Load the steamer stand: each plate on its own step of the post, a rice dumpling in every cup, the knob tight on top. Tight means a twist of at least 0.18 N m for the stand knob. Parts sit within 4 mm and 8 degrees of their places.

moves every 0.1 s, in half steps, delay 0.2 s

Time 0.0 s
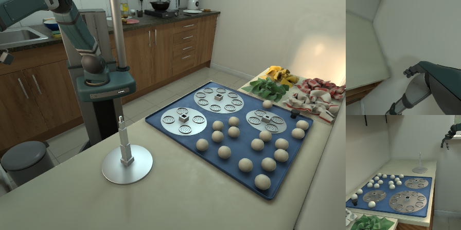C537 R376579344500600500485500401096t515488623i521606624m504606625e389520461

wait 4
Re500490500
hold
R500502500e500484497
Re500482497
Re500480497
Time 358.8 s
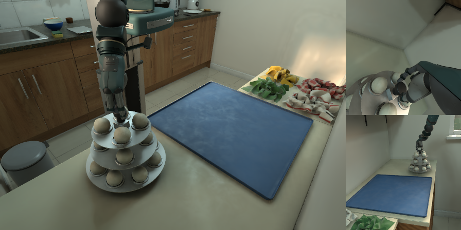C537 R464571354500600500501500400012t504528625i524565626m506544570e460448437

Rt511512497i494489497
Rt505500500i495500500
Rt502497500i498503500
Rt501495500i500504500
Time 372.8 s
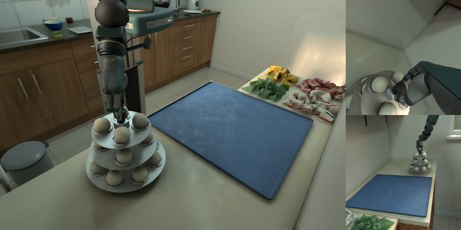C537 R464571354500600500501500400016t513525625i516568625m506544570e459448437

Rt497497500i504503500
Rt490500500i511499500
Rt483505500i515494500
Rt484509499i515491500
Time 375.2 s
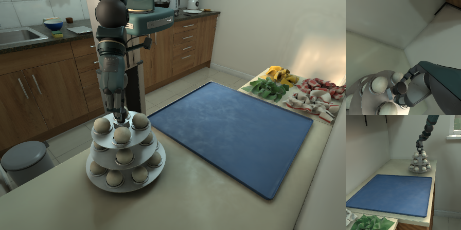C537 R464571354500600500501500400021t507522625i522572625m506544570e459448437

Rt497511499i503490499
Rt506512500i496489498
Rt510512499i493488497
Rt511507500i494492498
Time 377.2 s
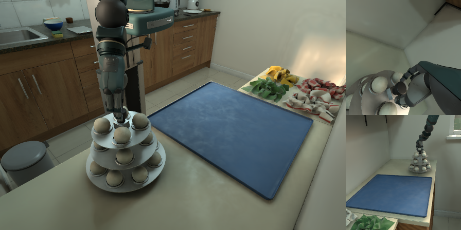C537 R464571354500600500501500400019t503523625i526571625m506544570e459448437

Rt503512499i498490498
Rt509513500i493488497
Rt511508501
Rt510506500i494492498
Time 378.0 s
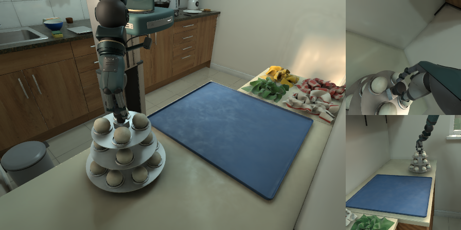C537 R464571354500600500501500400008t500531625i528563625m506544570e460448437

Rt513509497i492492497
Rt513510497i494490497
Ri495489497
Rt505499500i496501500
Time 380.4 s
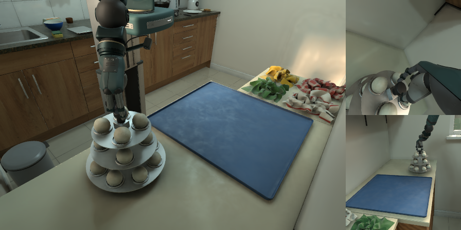C537 R464571354500600500501500400010t503529625i526565625m506544570e460448437

Rt498496500i503504500
Rt497497500
Rt496499500i504501500
Rt494502500i505498500
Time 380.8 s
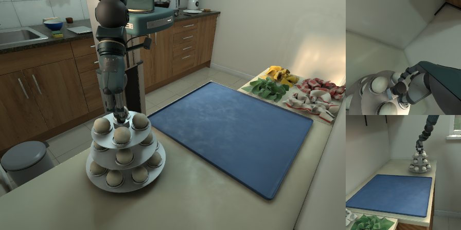C537 R464571355500600500501500400015t502526625i527568625m506544570e460448437

Rt494505499i506495499
Rt496506499i505494499
Rt501507499i501493499
Rt506509500i495491499
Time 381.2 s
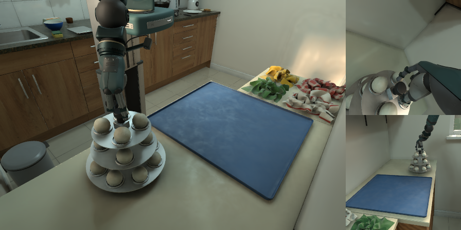C537 R464571354500600500501500400010t495529624i533565625m506544570e459448437

Rt510511500i492489498
Rt510507501i493492498
Rt510507501
hold
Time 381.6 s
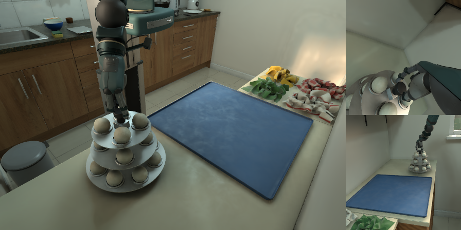C537 R464571354500600500501500400004t498533624i531561625m506544570e460448437

Rt509507500
hold
Ri496492497
hold
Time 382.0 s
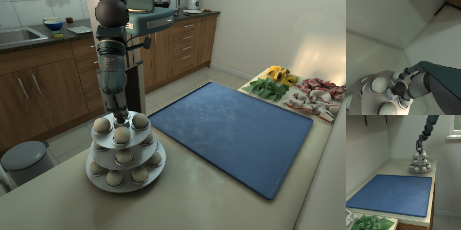C537 R464571354500600500501500400006t499532625i530562625m506544570e460448437

Rt509507500
hold
Rt507510499i496490497
Rt502505500i499496499
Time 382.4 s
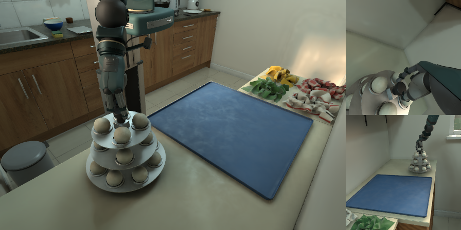C537 R464571354500600500501500400006t500532625i530562625m506544570e459448437

Rt497499500i502501500
Rt496497500i503503500
Rt500494500i499506500
Rt507492500i492508500
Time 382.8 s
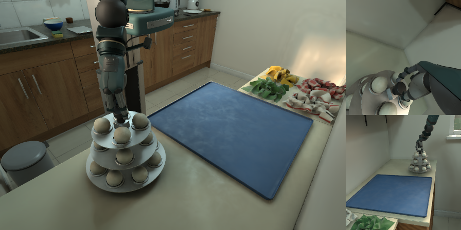C537 R464571355500600500501500400008t497530625i532563625m506544570e459448437

R500500500t514492500i486508500
Rt515494499i485505500
Rt500501500i501500500m500500501
Rt505498500i497501500m500500504
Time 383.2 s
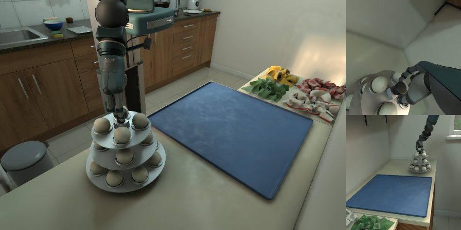C537 R464571355500600500501500400020t509523625i519572625m506544570e459448437

Rt504498500i497500500
Ri495501500m500500503
Rt504509499i497497500
Rt501508499i499496500
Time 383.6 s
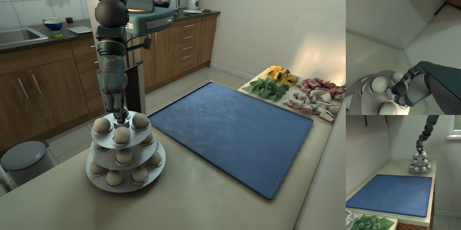C537 R464571354500600500501500400022t514521625i516573625m506544573e459448437

Ri499495500
Rt500500499i499498500
Rt501505499i501496499
Rt501509498i501492498m500500497
Rt501510498
Rm500500497
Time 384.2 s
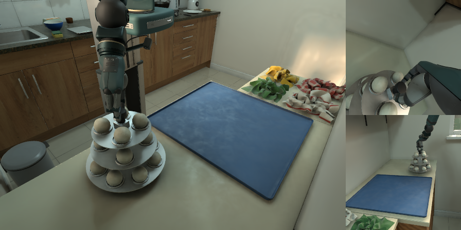C537 R464571354500600500501500400017t515525624i515570625m506544574e459448437

Rm500500497
Rm500500497
Rm500500497
hold
Rm500500497
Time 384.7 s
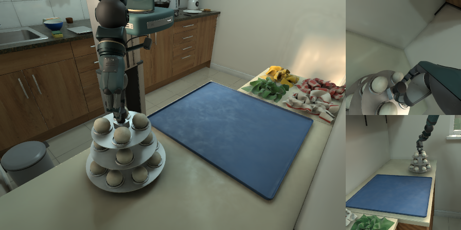C537 R464571355500600500501500400016t515526624i515569625m507544568e459448437

hold
hold
Rm500500497
hold
hold
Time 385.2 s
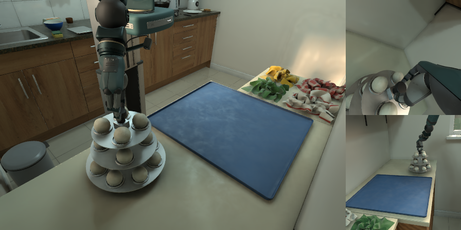C537 R464571355500600500501500400016t515526624i515569625m507544565e459448437

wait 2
Rt500505499i500496499m500500501
Rt500496500i500504500m500500502
Rt499495500i502505500m500500503
Rt493497500i508503500m500500503
Rt486502500i514498500m500500503
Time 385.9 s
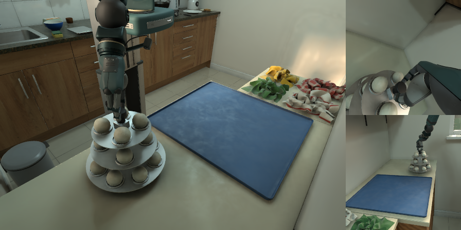C537 R464571354500600500501500400020t514523624i515572625m507544565e459448437

Rt482508500i516493500
Rt486510500i512491500m500500502
Rt495510500i504491500
Rt504511500i497490499
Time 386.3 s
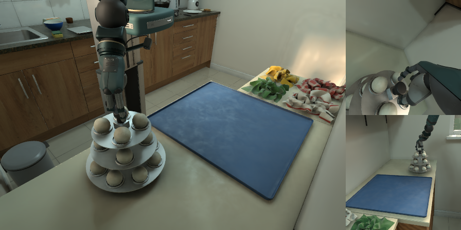C537 R464571354500600500501500400014t497527625i532568625m507544568e459448437

Rt508511500i494490498m500500501
Rt509506500i495493498
Rt509505500i495495498
Rt510504499i494495498m500500501
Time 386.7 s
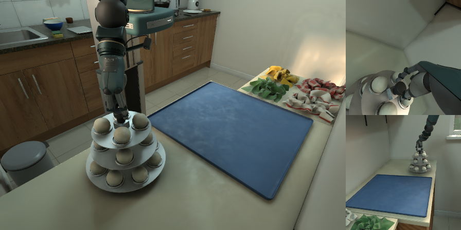C537 R464571355500600500501500400004t498534625i531562625m507544569e459448437

Rt511504499i493496498
Rt512504499i492496498
Rt513505498i491495498
Rt514507498i492494498
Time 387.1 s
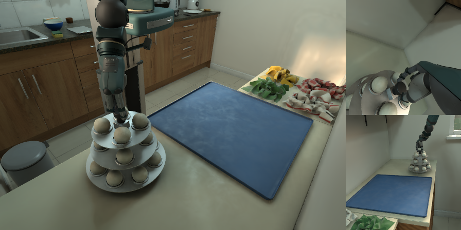C537 R464571354500600500501500400010t502529625i526565625m507544570e459448437

Rt513508498i493493498
Rt511510498
Rt506500500i497502500
Rt504497499i499504500
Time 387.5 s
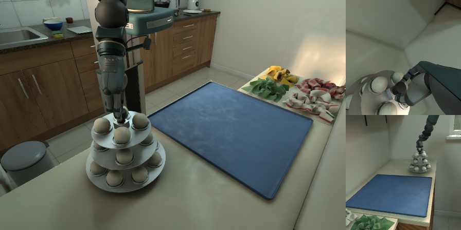C537 R464571354500600500501500400016t513525625i516569625m507544570e459448437

Rt502496499i499505500
Rt496497500i503503500
Rt487500500i511500500
Rt481506500i517494500
